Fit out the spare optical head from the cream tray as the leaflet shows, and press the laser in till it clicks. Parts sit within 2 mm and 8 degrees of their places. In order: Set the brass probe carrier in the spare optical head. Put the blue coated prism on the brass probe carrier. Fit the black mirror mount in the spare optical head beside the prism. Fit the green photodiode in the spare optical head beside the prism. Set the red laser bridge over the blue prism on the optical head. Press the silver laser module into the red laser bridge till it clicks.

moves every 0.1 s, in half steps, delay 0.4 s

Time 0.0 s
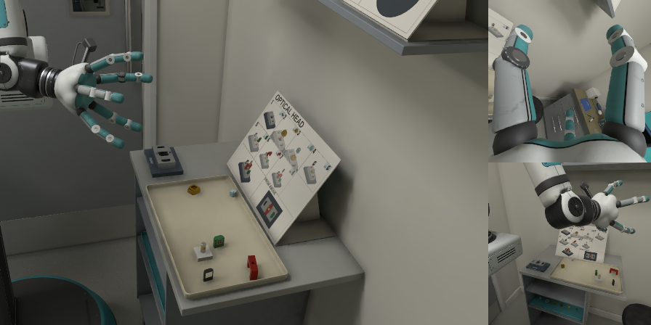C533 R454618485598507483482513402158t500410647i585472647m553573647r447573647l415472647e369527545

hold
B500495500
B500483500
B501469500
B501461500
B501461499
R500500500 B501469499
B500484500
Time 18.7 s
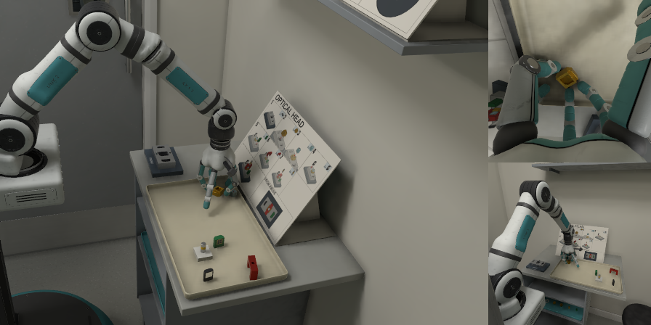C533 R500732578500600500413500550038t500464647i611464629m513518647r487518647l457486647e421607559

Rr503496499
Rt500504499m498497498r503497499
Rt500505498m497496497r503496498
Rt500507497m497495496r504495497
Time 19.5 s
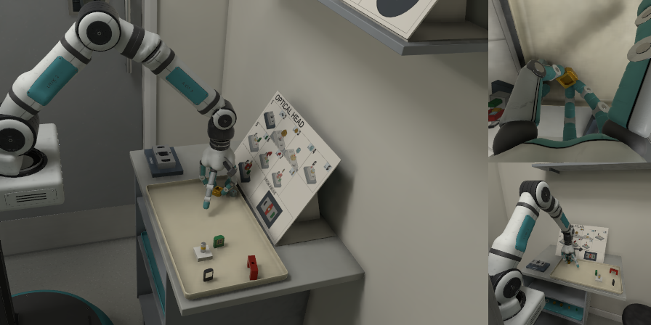C533 R500732578500600500413500550020t500472647i611464629m507511647r493511647l457486647e421607559

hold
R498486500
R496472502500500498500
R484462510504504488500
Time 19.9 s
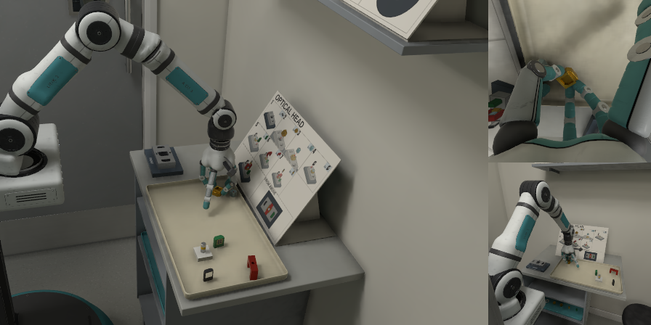C533 R500732578500600500413500550019t500473647i611464629m508510646r493510647l457486647e421607559

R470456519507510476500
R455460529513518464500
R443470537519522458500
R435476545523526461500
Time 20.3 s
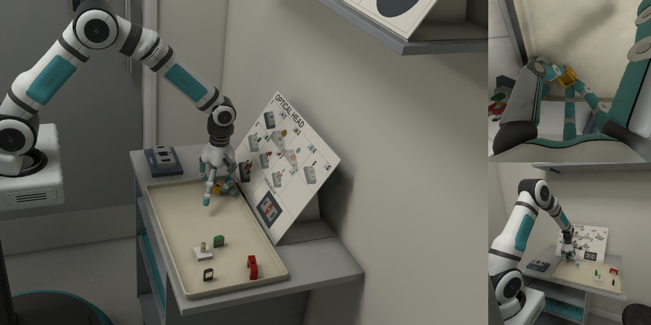C533 R499727579504600501414503551019t500473647i611464629m508510646r493510647l457486647e417603559

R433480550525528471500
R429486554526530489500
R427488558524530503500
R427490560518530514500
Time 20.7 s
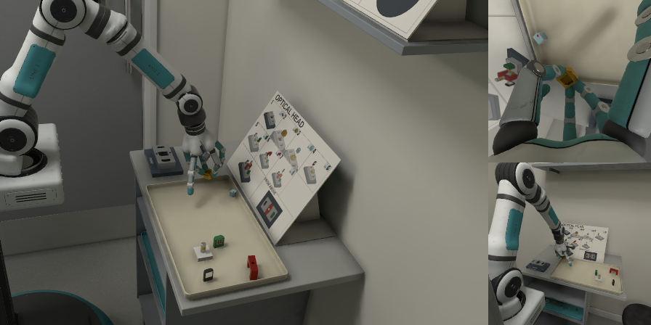C533 R488720588533594511427518566019t500473647i612464629m508510646r493510647l457486647e397592557

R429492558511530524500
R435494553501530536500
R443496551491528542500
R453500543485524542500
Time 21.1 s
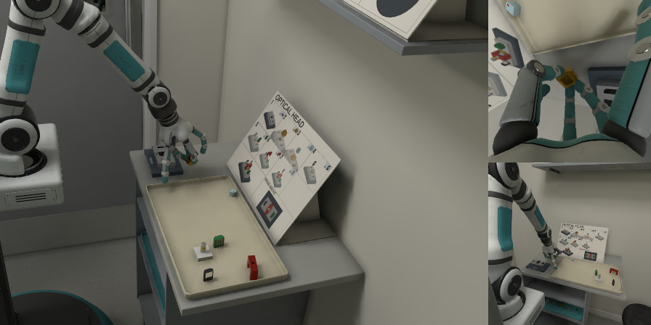C533 R473717601538591518444507583019t500473647i612464629m508510646r493510647l457486647e385589556

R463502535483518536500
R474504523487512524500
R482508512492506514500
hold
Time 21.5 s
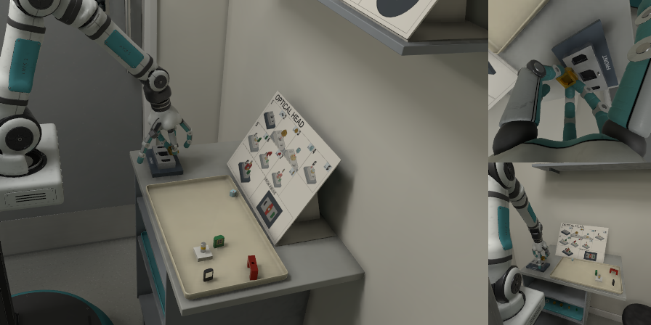C533 R460717612514599507463499593019t500473647i612464629m508510646r493510646l457486647e387590561

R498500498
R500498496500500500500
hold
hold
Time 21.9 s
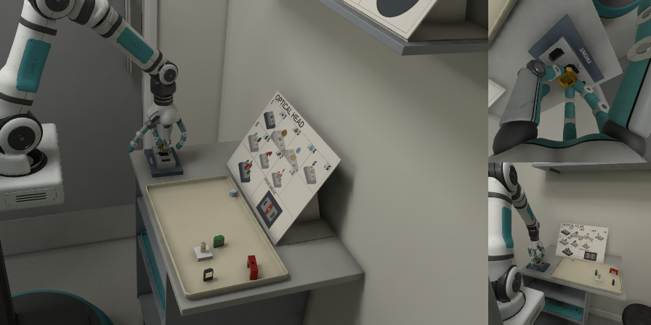C533 R455719616502600500468501595019t500473647i612464629m508510646r493510646l457486647e392592566

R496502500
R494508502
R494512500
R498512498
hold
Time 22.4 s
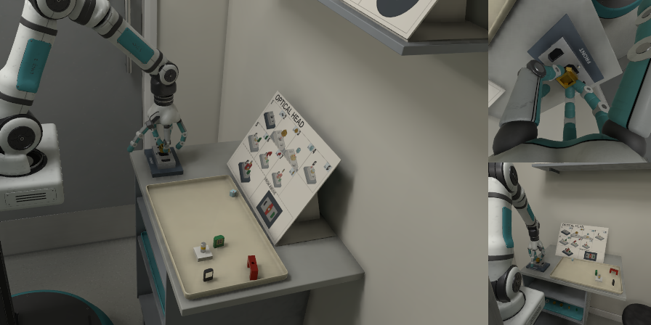C533 R455719616502600500468501595019t500473647i612464629m508510646r493510646l457486647e392592566

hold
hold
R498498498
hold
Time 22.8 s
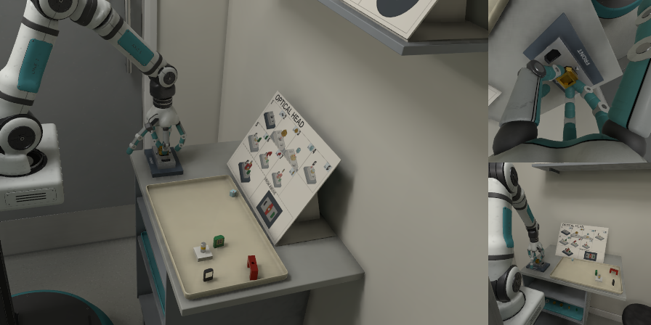C533 R455722616502600500468501595019t500473647i612464629m508510646r493510646l457486647e393593567

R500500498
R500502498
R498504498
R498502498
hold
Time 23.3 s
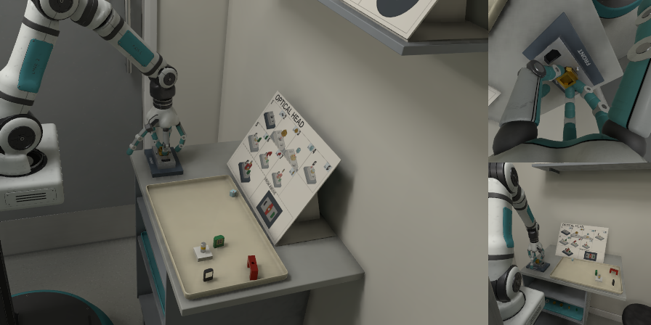C533 R455722616502600500468501595019t500473647i612464629m508510646r493510646l457486647e393593567

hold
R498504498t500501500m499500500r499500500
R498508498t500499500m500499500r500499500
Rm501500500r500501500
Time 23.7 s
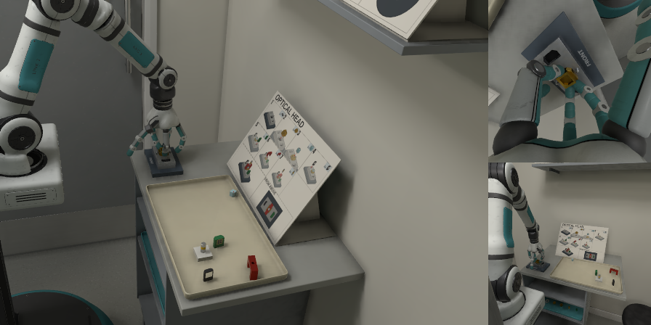C533 R455723616502600500468501595019t500473647i612464629m508510646r493510646l457486647e394593568

Rm501501500
Rt500499500r499501500
Rm502502500r499502500l496499501
Rt500495500i501500500m506509500r494508500l471491503
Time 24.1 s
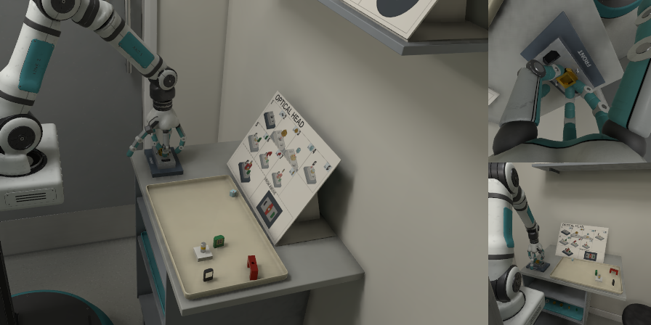C533 R455724616502600500468501595020t500471647i612464629m508510647r493510647l457486647e394594568

R500502496t500491500m511516500r488516500l455486498
Rt500486499m514520499r484520499l453485492
Rt500485499m514519499r485519498l465489488
Rt500489499m511515499r489514498l474491485
R498498498t500499500m504505501r497504500l479493485
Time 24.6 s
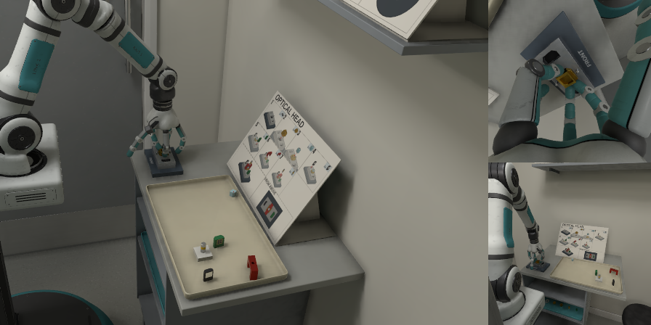C533 R455724616502600500468501595032t500469646i613463629m512516646r489516646l434479651e394594568

R498486498t500509501m500500502r501499502
R500472496502502498500m496494502r505494502
R512456488506510492500t500508500m496495501r504495501l497499498
R523450475514518484500t500517493i497501503m490486495r510486495l501501502
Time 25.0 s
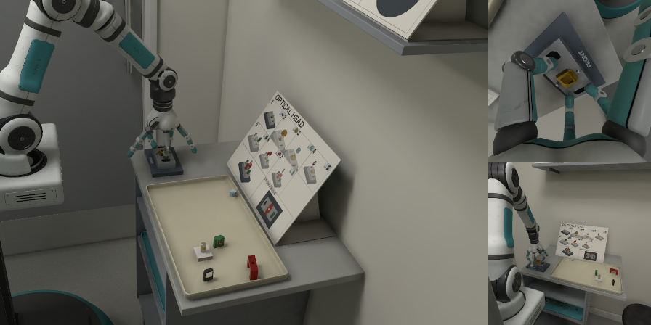C533 R455724616502600500468501595070t500454645i613464629m524533644r475534644l398467638e394594568

R535458463521528474500t500501500i500499500m500500501r500500501l499500500
R543468457529538467500t500499501i501500500m500499501r500500501
R549478455531542467500t500505499i499500501m496495499r503495499l501500501
R553484453529546471500t500523489i496501503m487482490r513482490l504501503
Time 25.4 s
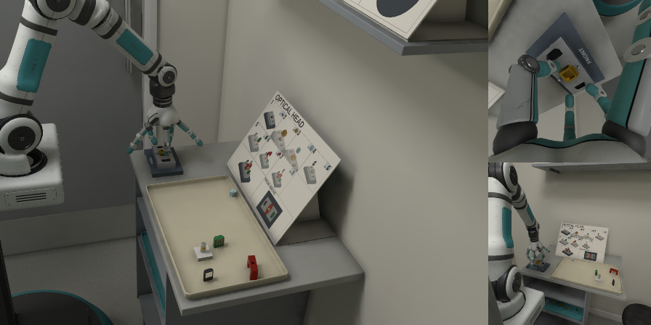C533 R457717615506600503473499596056t500465646i613464629m521529646r479529646l387463629e388591563

R557490451528548479500t500501500i500500499m499498499r501498499l499500499
R561494447526550487500t500490504i503499497m505507503r495506503
R567498444522552496500i506498494l497499497
R567502444520554502500t500492503i506498494r495507503
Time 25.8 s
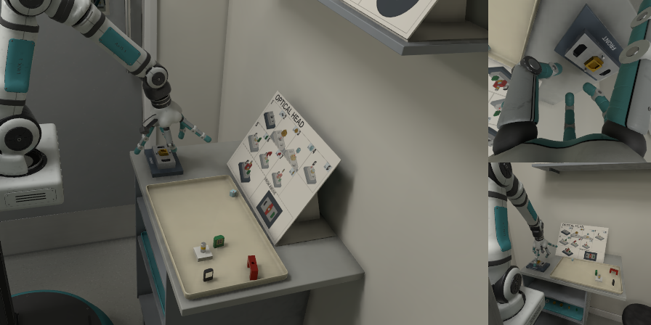C533 R467711606532593518499481598042t500472644i611464630m517524645r483524645l388464630e380588554

R567506446518554508500i504499496
R567508446516552514500i502499498
R565512449513550524500
R563516451507548532500i503499498
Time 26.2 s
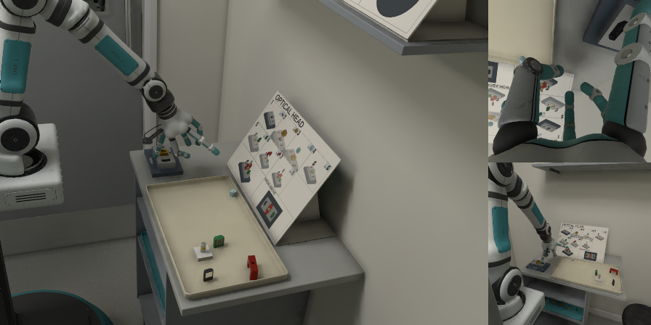C533 R482710595546587519534463586047t500468646i610464632m519525646r481525646l388464630e384588553

R559524455501544540500i504499496
R555530459499540544500i502500498
R545540465497534540500
R535546471497526530500
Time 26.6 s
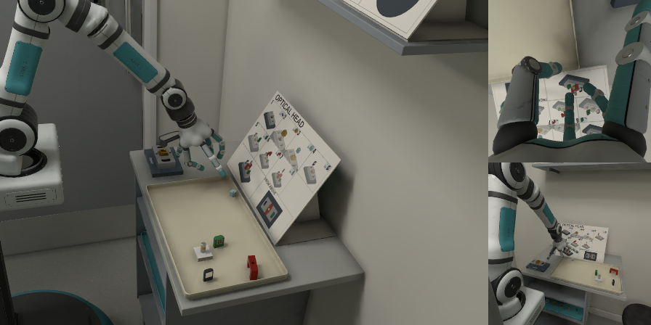C533 R498714582536593511573465558051t500467646i610464631m520527647r480527646l388464629e398592555

R520542484498514516500
R506530492
R498514498
hold
